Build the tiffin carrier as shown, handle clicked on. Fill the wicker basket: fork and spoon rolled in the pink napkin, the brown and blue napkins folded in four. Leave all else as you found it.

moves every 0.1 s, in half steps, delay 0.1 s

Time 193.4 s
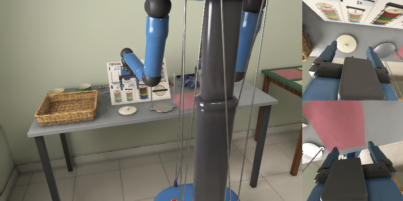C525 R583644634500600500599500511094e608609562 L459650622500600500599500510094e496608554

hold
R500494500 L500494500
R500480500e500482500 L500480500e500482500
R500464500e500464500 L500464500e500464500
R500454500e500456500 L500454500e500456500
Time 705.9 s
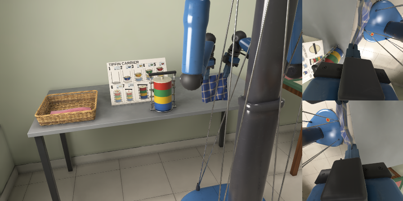C525 R603624592479597513480483596003e667595530 L574624586503598518521517404003e540596507

B499521500
B499526500
B499530500
B500534500
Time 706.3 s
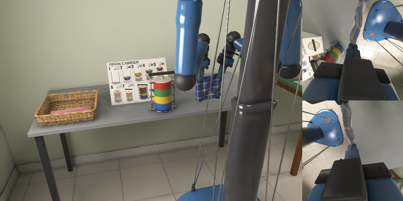C525 R595624591479597513480483596003e658595529 L566624584503598518521517404003e532596506

B500538500
B500541500
B500545500
B500548500
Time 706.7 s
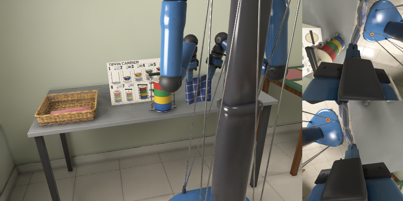C525 R579624587479597513480483596003e642595525 L550624581503598518521517404003e516596502

B500551500
B500553501
B500556501
B500557500
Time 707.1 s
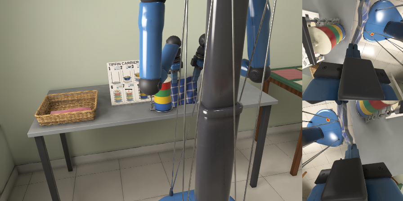C525 R557624582479597513480483596003e621595521 L528624576503598518521517404003e495596498

R500500502 B500558500
B500558500
B500559500
B500559500
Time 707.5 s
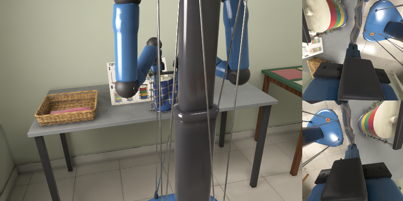C525 R532624578479597513480483596003e596595516 L503624571503598518521517404003e470596493

B500558500
B500556500
B500555500
B500553500
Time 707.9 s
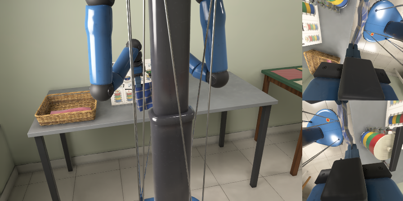C525 R504624572480597513480483596003e571595510 L474624565503598518521517404003e445596487

B500551500
B500548501
B500544501
B500541500
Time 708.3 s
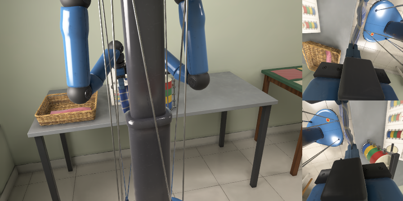C525 R482624567480597513479483596003e548595506 L453624560503598518521517404003e423596483

B500537500
B500533500
B500528500
B500524500
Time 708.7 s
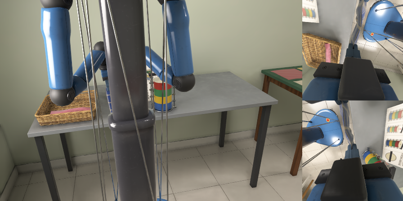C525 R467624564480597513479483596003e532595502 L437624557503598518521517404003e406596479

B500519500
B500514500
B500509500
B500505500
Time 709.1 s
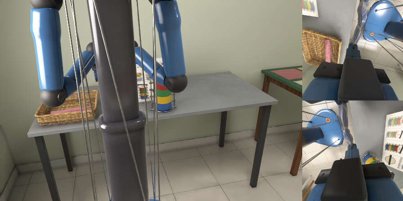C525 R459624562480597513479483596003e524595501 L430624555503598518521517404003e398596477

B503504500
B510508500
B519515500
B527521500
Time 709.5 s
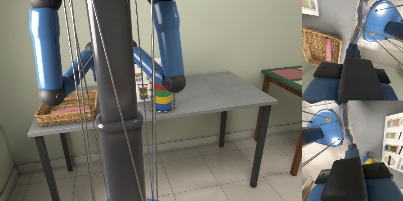C525 R458624563479597513480482596003e521595502 L428624557503598519521518404003e395596479

B532526500
B536529500
B537530500
B536529500
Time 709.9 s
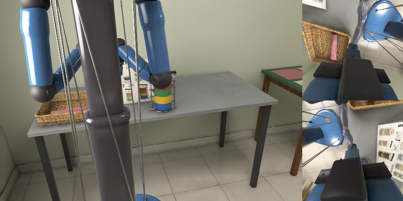C525 R442624576480597513479483596003e508595512 L412624570503598518521517404003e382596489

B532526500
B527522500
B520516500
B512510500
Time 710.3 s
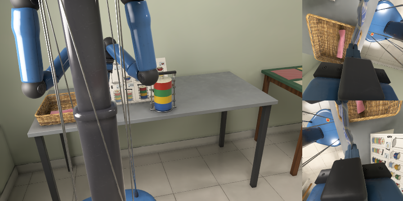C525 R428624587480597513479483596003e493595524 L399624581503598518521517404003e367596501

hold
hold
hold
hold
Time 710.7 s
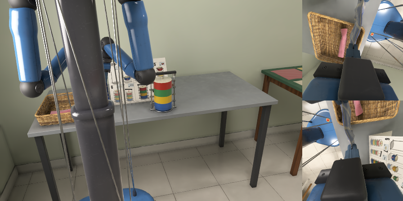C525 R426624589480597513479483596003e490595527 L397624582503598518521517404003e364596504

hold
hold
hold
hold
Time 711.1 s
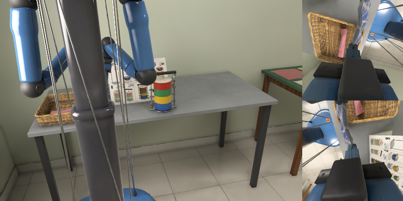C525 R427624589479597513479483596003e490595527 L397624582503598518521517404003e364596503

hold
hold
hold
hold
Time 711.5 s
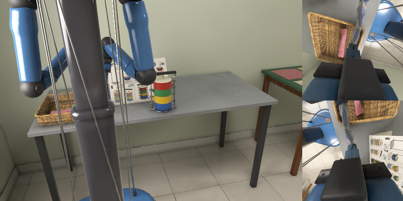C525 R427624588479597513479483596003e490595527 L397624582503598518521517404003e364596504

hold
hold
hold
hold
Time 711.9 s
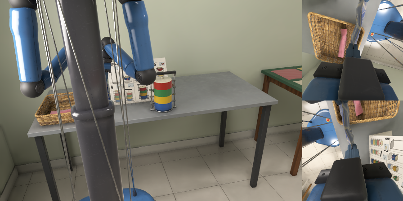C525 R427624589479597513479483596003e490595527 L397624582503598518521517404003e364596504

hold
hold
hold
hold
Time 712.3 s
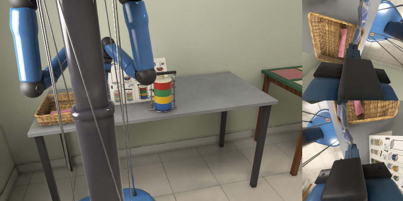C525 R427624588479597513479483596003e490595527 L397624582503598518521517404003e364596504

hold
hold
hold
hold
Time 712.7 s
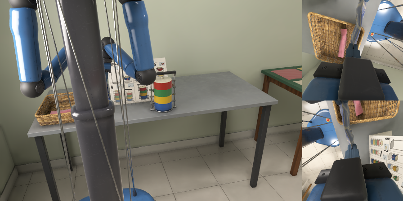C525 R427624589479597513479483596003e490595527 L397624582503598518521517404003e364596504

hold
hold
hold
hold
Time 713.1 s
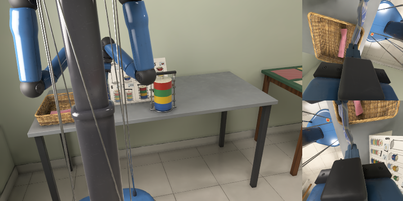C525 R427624589479597513479483596003e490595527 L397624582503598518521517404003e364596504

hold
hold
hold
hold
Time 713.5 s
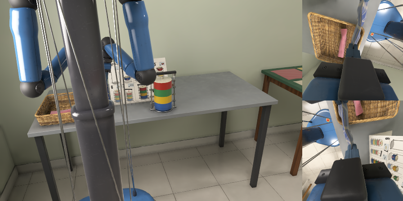C525 R427624589479597513479483596003e490595527 L397624582503598518521517404003e364596504

hold
hold
hold
hold
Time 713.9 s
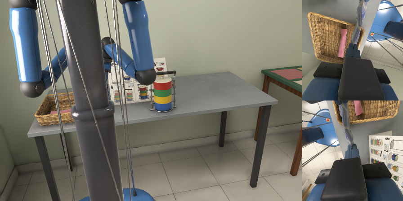C525 R427624589479597513479483596003e490595527 L397624582503598518521517404003e364596504

hold
hold
hold
R478498502 L478496502
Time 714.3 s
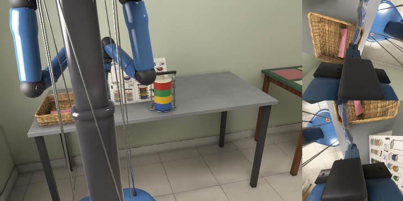C525 R427624589479597513479483596003e490595527 L397624582503598518521517404003e364596504

R455496504502498500500 L453494504502498500500
R437494507 L433494506
R425494509502500500500 L423496511504500502500
R414496517502502502500 L414496519504502502500
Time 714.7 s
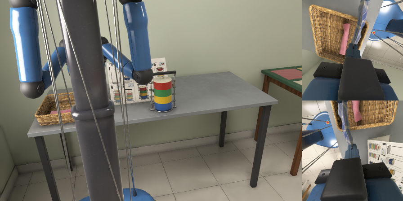C525 R419623589479597514479482596003e486597533 L388623583503598519522518404003e366595500

R410496522504502502500 L410496524
R409496528 L409498530502502502500
R413498532502502500500 L411500534502502502500
R414500537502502500500 L414500541504502502500
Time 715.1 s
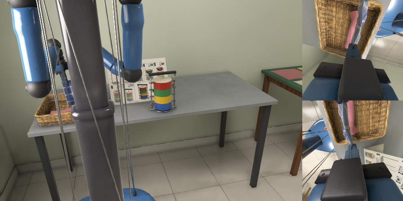C525 R399623594479596516480480596003e472597544 L369623588503598521520520404003e372596502

R416502541504502502500 L416502545
R415504549 L415504551502502502500
R417506555504502502500 L417508557502502502500
R422510561 L420510565504502502500
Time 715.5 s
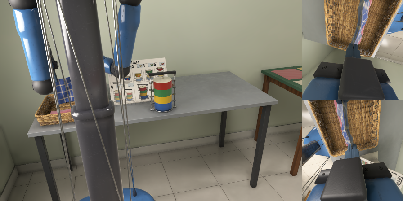C525 R378624605479596518482478596003e456594553 L348623599503597523518522404003e372597514

R430514566504502500500 L428512568
R444516571 L441516573504502500500
R453520574504502502500 L453520576506502501500
R461530577506502503500 L461530579506502503500
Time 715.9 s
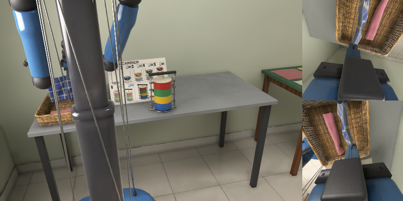C525 R365626617480596520483476596003e442588563 L334626612503597524517524404003e366596530

R469538580506502503500 L467538579506502503500
R477542574506502503500 L475542574
R484542565 L484540567506500501500
R491538551504500500500 L491536551
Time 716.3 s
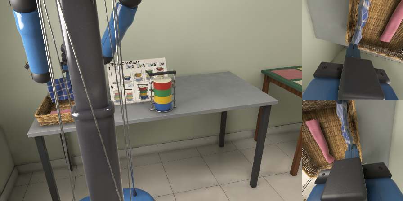C525 R357634634479595523485473595003e434580573 L327634629503596527515527405003e359593542

R497532538504500500500 L497530538504498502500
R502518520 L500518520
L502506504502500500500
L502498498
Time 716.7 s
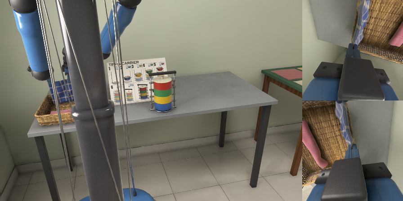C525 R356641643479594525485471595003e430575578 L325641638502595530515529406003e357591548

hold
R500500500
hold
hold
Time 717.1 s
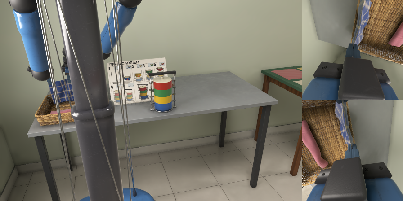C525 R356641643478594526485471595003e430575578 L325641638502595530515530406003e358592548

hold
hold
hold
hold
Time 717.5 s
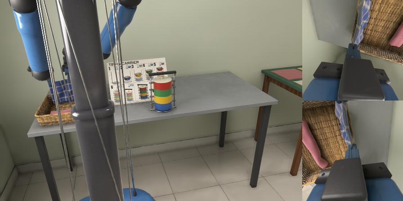C525 R356641643478594525485471595003e430575578 L325641638502595530515529406003e358592548

hold
hold
hold
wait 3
R498512500502498500500 L498512502
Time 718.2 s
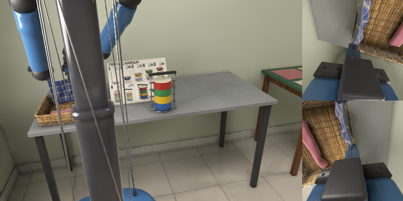C525 R356641643478594525485471595003e430575578 L325641638502595530515529406003e358592548

R496526498504498500500 L498524500
R499532490504500500500 L501530490502500500500
R502532480 L502532478
R505536468502500500500 L505536466504500500500
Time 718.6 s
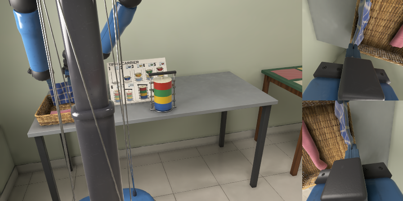C525 R355646642478594527485469594003e430576577 L325645637502595531515530406003e358592547

R508540459504500500500 L508538459
R508544451 L508544453
R511548449 L508548451502500502500
R509550449502500502500 L509550449504500502500
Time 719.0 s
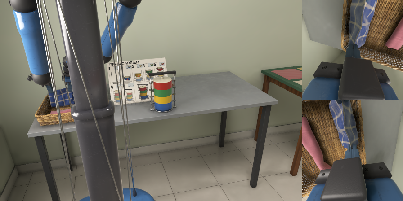C525 R357654633478593529485467593003e433580572 L326654629502595532515532406003e361595538

R508550451 L509548449
R508548451502498500500 L507548448502500500500
R508544451502500500500 L506544450
R508540453502500500500 L508540453
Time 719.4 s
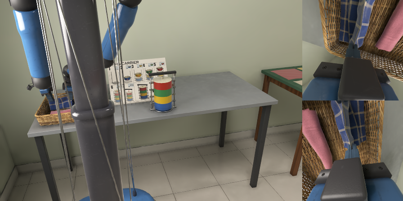C525 R358665622477593530485466593003e436584566 L328665617501594534514534407003e366597528

R508534459 L508534459
R505528466 L505528466
R504522474 L504522474
R503512486 L503512486
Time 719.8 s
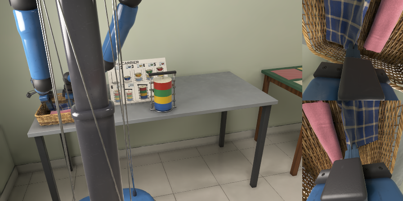C525 R360673613477592531485465593003e438586561 L330673608501594534514534407003e369597522

hold
hold
hold
hold
R501494494 L501494494
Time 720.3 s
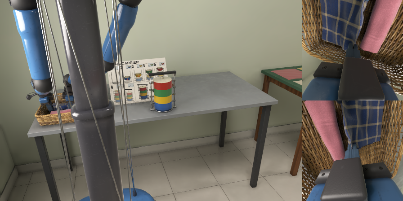C525 R360675612477592531485466593003e438586561 L330674607501594534514534407003e370597521

R501492490 L501492490
R503492488 L501492488
R503494490500500500510 L501492490500500500510
R500498496500500500509 L500496498500500500509
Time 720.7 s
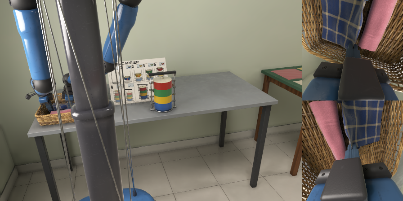C525 R361673610477592531485465593003e440587559 L330673605501594534514534407003e370597520

R500500504500500500519 L500500504500500500519
R497500510 L499502508
R497496512500500500512 L499498510500500500511
R500484504498500500500 L499486506
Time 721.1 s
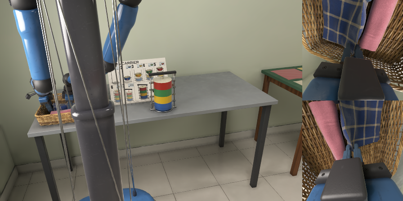C525 R360673610477592531485466593012e439587559 L330673605501594534514534407016e370597520

R502472496496500500500 L500472498496500500500
R503456490494500497500 L503454488494500499500
R503442486492500497500 L503440484492500497500
R504430480490500499500 L504430480488500497500
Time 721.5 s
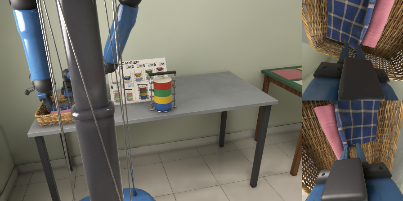C525 R360665610478594527485469594024e441588559 L330665605502595531514531406024e371597519

R504426478488500499500 L504424480486500499500
R504426478488500497500 L504426478488500499500
R504432478488500497500 L504434480490500497500
R502450482492500499500 L502450482492500497500
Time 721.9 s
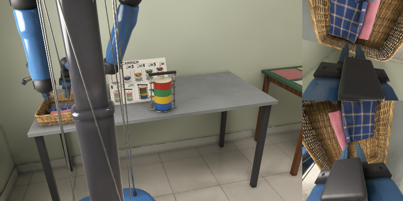C525 R361651606479596521484476596024e445590557 L331651601503597524515523404024e371597519

R501468488496500500500 L501466488494500499500
R501484492 L501484494
R500494498498500500500
hold
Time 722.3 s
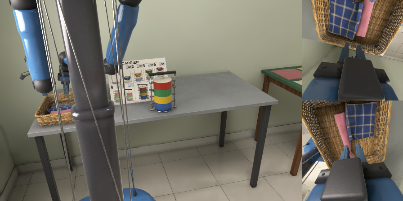C525 R362643603479596517484480597024e445590557 L331643598503598520515519403024e371597519

hold
R518498498500500498516 L514498495500498498476
R539498495 L529496491498496498500
R559496491498500498500 L543496486498496500500
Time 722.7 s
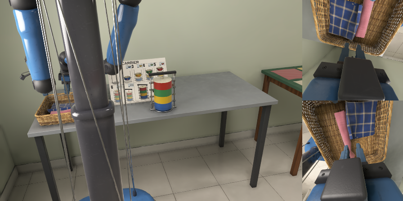C525 R364643603480597516484481597024e446591557 L333643597504598519516519403024e371597519

R575496487498500496500 L554496483498494500500
R586496485498500496500 L562496479498494500500
R591496488496500496500 L564494480498492498500
R594496486496500496500 L566494480496492498500
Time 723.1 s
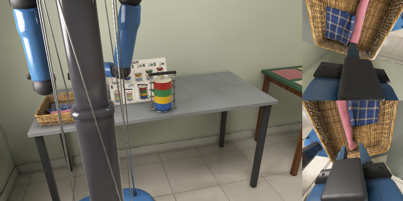C525 R381642600482597515484482597040e458595552 L345642594503598518520517404000e374597512

R592496486498498496500 L566496480496492498500
R592496486499498494500 L566496478498492498500
R592496486497500494500 L566494478498494498500
R594496486496500496500 L566494480496494498500
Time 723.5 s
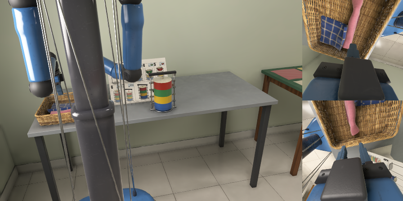C525 R399641597485598513482484597040e472597544 L358641589503599516526515405000e375596503

R594496486498500496500 L566496480496492498500
R594496486499500494500 L566496480496492498500
R594496486497500494500 L566496478496492498500
R592496486496498496500 L566494480498492498500
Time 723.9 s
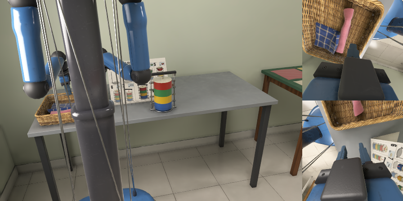C525 R419640594488599511482487597040e484597534 L372640585503599514532512406000e371595498

R590496486498498496500 L564494480498494496500
R583496487499500494500 L558496481496494496500
R573496490 L552496482496494498500
R553498493498500496500 L539496487
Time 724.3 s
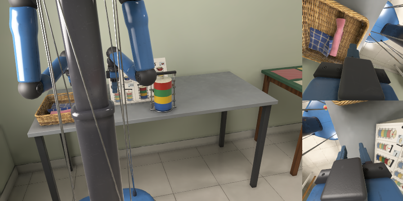C525 R441639591491599509481490598040e490594522 L388639580504599512537509408000e366595497

R537500495 L527498492498498498500
R518500498 L512500497
hold
L500500500500500500500
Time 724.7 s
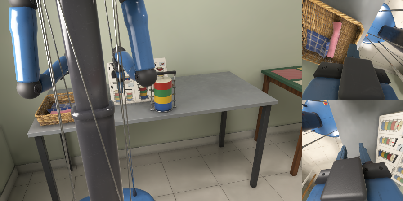C525 R448639590493599508480491598040e490593516 L392639578504599511539508408000e364595498

hold
hold
B496497500
B489491499
L502498498 B482484499
